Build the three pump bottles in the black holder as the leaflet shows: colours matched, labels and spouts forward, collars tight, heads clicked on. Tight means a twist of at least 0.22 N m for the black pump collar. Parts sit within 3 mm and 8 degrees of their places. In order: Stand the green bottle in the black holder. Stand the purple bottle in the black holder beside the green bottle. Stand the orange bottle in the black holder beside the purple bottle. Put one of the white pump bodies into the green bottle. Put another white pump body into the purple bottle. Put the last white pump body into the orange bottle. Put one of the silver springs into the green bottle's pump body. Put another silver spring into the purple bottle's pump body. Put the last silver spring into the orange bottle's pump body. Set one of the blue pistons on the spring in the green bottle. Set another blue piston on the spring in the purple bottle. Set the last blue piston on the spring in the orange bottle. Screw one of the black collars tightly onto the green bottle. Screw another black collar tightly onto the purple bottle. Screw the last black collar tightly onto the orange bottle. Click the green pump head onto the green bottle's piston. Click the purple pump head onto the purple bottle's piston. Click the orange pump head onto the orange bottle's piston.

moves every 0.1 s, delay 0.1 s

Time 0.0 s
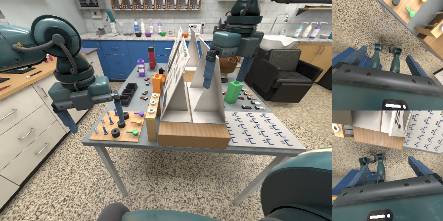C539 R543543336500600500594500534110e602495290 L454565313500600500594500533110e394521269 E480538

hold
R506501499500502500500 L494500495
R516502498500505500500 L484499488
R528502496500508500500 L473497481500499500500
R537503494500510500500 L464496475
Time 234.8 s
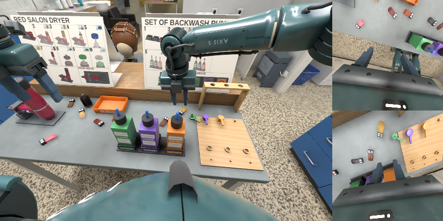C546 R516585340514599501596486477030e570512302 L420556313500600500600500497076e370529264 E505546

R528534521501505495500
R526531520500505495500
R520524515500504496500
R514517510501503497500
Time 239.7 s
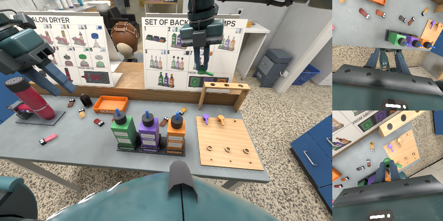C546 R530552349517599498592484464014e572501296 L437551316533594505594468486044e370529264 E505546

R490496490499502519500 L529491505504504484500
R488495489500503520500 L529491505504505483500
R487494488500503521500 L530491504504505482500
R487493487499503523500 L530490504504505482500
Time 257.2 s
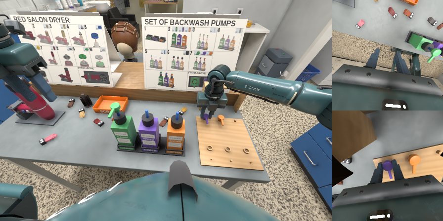C546 R547611348500600500600500490026e599548295 L420555313500600500600500496044e371532266 E505546

R485467492
R476465487
R470463484
R467463483
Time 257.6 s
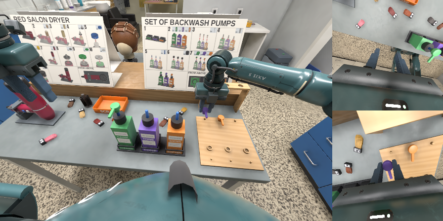C546 R541597344500600500600500490026e598542296 L420555313500600500600500496044e371532266 E505546

R467463483
R467463482
R467462482
R467463483
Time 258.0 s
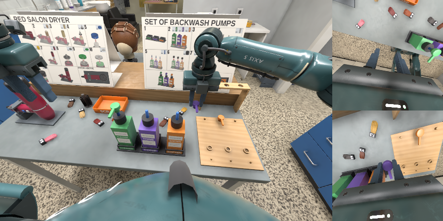C546 R527581337500600500600500490026e591535300 L420555313500600500600500496044e371532266 E505546

R467463483
R466464482e475470504
R465467481e474465501
R461474479e471473501
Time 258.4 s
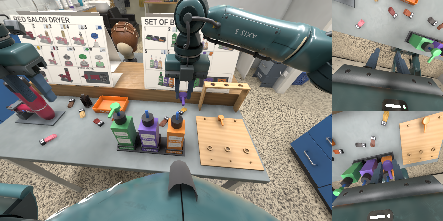C546 R513565329500600500600500491026e581525303 L420555313500600500600500496044e371532266 E505546

R458482478
R458493478
R460503478
R471508484
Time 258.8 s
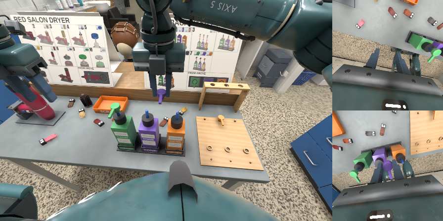C546 R495557320501600500600499491026e566516304 L420556313500600500600500496044e371532266 E505546

R483509491500499501500
R492509496
R497509498
R499506499
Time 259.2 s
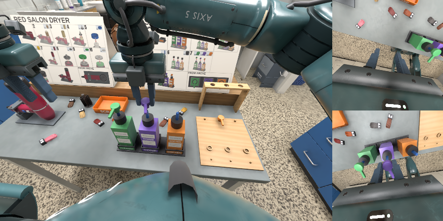C546 R486560315500600499600500492026e559518305 L420556313500600500600500496044e371532266 E505546

hold
hold
hold
R500501501501508500500
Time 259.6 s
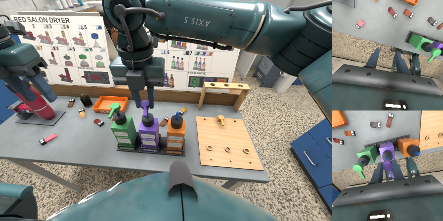C546 R486562315500600500600500492026e559518305 L420556313500600500600500496044e371532266 E505546

R500503502501515500500
R500506501500513500500
R500508501500507500500
R500510500500503500500
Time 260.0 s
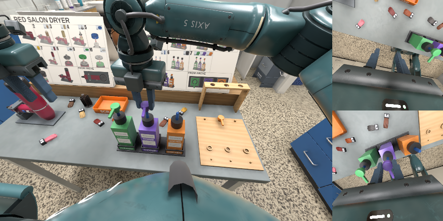C546 R486564315500600500597500476026e559518305 L420556313500600500600500496044e371532266 E505546

R500510500
R500510500
R501510500
hold
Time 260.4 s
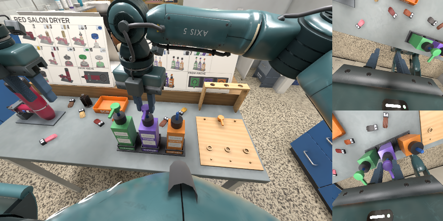C546 R486567316500600500597500474026e560520305 L420556313500600500600500496044e371532266 E505546

hold
R500506500
R500503500
R500500500
R500498500
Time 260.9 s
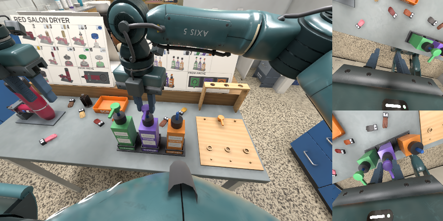C546 R486567315500600500597500474026e560520305 L420556313500600500600500496044e371532266 E505546

hold
hold
hold
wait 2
R500499501500500500518
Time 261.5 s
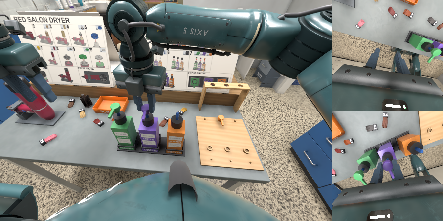C546 R486566315500600500597500474026e560520305 L420555313500600500600500496044e371532266 E505546

hold
hold
hold
R500494500
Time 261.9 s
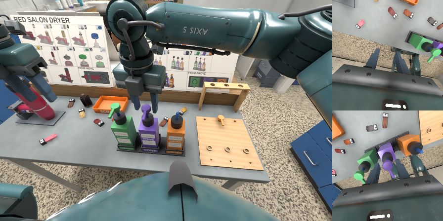C546 R486566315500600500597500475044e559520305 L420556313500600500600500496044e371532266 E505546

R502482501
R511474504
R525472510500499500500
R536482514500498500500
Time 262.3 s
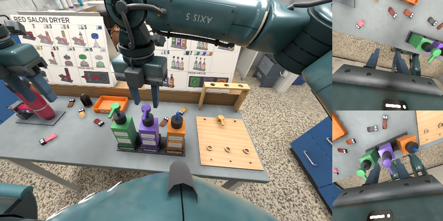C546 R488559316500600500597500474044e561517304 L420556313500600500600500496044e371532266 E505546

R542498516500497500500
R543514517500497500500
R542525516499497500500
R539529515500497500500
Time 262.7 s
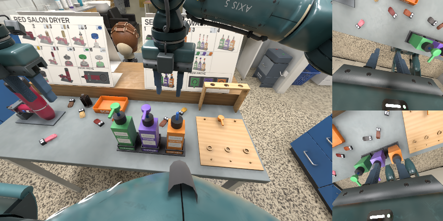C546 R505557323500600500598500478044e575518303 L420556313500600500600500496044e371532266 E505546

R538531515500497500500e533516492
R537531515
R537531515500498499500
R537531514500497499500
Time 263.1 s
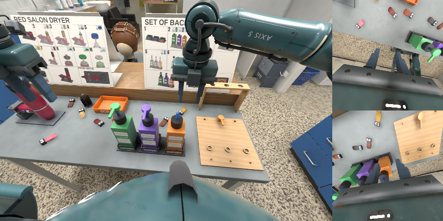C546 R521570329499600500598501482044e590526300 L420556313500600500600500496044e371532266 E505546

R538531514500497500500
R538531515500498500500
R537531515500498500500
R537531515500497500500
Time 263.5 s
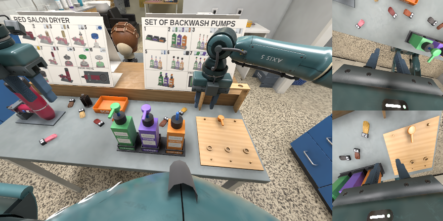C546 R538584335500600500599500485044e600533295 L420556313500600500600500496044e371532266 E505546

R538531515500497500500
R537530514500498500500
R536529514500498500500
R531526512501498500500
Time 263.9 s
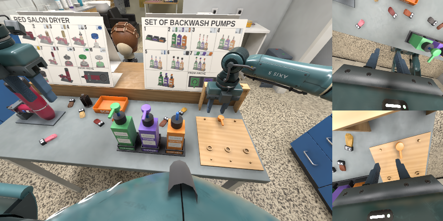C546 R554597342500600500599500489044e607540290 L420556313500600500600500496044e371532266 E505546

R523519509
R513511505500499499500
hold
hold
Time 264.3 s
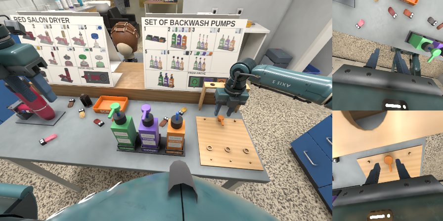C546 R564606346500600500600500491044e610544287 L420556313500600500600500496044e371532266 E505546

R500499500
hold
R500504501
R500510501500502500500
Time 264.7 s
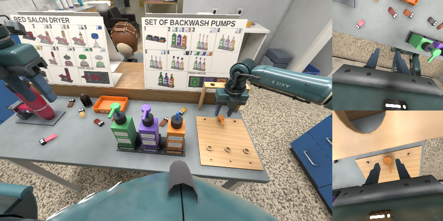C546 R564606346500600500600500492044e610544287 L420556313500600500600500496044e371532266 E505546

R501515501
R501515500
R500511500
R500506500
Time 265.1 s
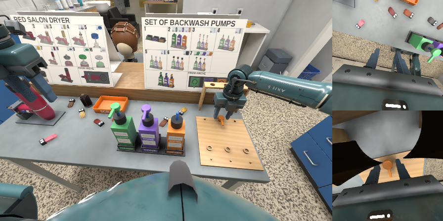C546 R565612346500600500599500490044e609546287 L420556313500600500600500496044e371532266 E505546

R500503500
hold
hold
R499500500500500500466
hold
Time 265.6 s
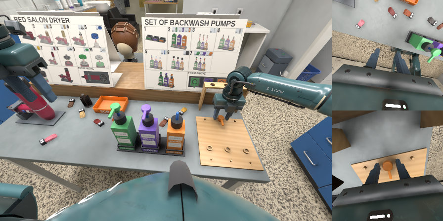C546 R565613346500600500599500490044e609547288 L420556313500600500600500496044e371532266 E505546

R500500500
hold
hold
hold
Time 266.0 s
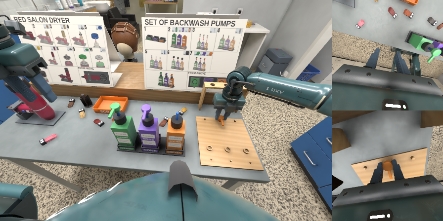C546 R564613346500600500599500490026e609547288 L420556313500600500600500496044e371532266 E505546

R500494500
R500482500
R495472497
R488466493
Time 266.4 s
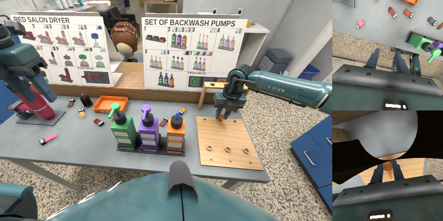C546 R564610346500600500599500490026e610545287 L420556313500600500600500496044e371532266 E505546

R479464487
R472462483e496481504 Le500500500
R468461481e494480505
R466461480e491482507
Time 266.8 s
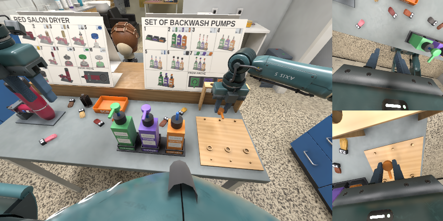C546 R556594341500600500599500490026e609539288 L420556313500600500600500496044e371532266 E505546

R466462480e487482509
R466462481e484480510
R467462481
R466461480
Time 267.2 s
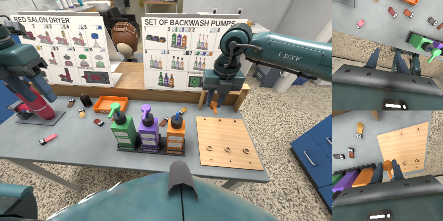C546 R542578333500600500600500490026e604530292 L420556313500600500600500496044e371532266 E505546

R464464478
R462469477
R460477476500499501500
R457486475
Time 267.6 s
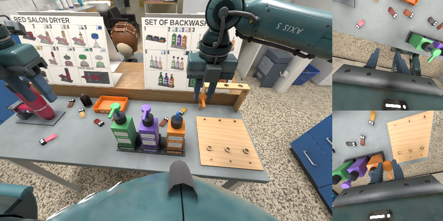C546 R526562323500600500600500490026e594522296 L420556313500600500600500496044e371532266 E505546

R462496478
R473503484500500500500e479493506
R485506491
R493508496
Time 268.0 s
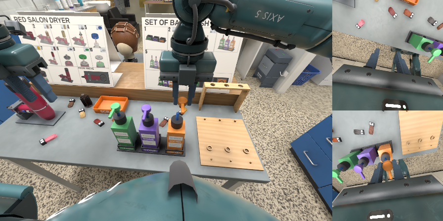C546 R511559314500600500600500491026e583518300 L420556313500600500600500496044e371532266 E505546

R497507499
R499504500
hold
hold
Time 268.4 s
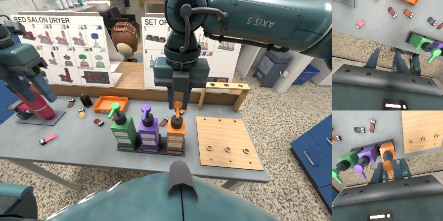C546 R509562313500600500600500491026e582518301 L420556313500600500600500496044e371532266 E505546

hold
R501503500
R501506500
R501508500
R500509500
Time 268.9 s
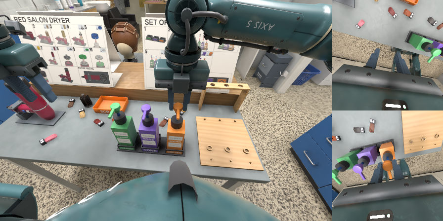C546 R509563313500600500600500491026e582519301 L420556313500600500600500496044e371532266 E505546

R500509500
R500508500
R500508500
R500510500
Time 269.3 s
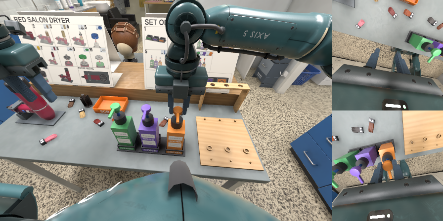C546 R509566313500600500600500491026e582521301 L420556313500600500600500496044e371532266 E505546

hold
hold
R500506500
R500503500
R500500500
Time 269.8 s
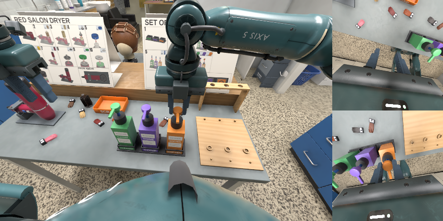C546 R509567314500600501600500491026e582521302 L420556313500600500600500496044e371532266 E505546

R500498500
hold
R500498500
hold
